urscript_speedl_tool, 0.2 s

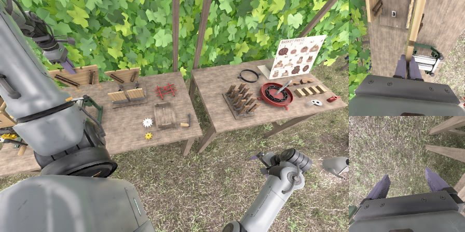R 465 682 75, 0 100 0, -54 0 84, 94. L -540 416 517, 0 100 1, 21 1 -98, 12. Base. Head 57 60. Camera 744, 0 87 50, 100 0 0

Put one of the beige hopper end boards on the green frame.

speedl(in_tool([0.000, 0.000, 0.000, 0.00, 0.00, 0.00]), a=5) # right
rq_move(0) # right
speedl(in_tool([-0.218, 0.113, -0.008, 0.00, 0.00, 0.00]), a=5) # left
rq_move(254) # left
set_base([0.000, 0.000, 0.00])
set_head([0.00, 0.00])
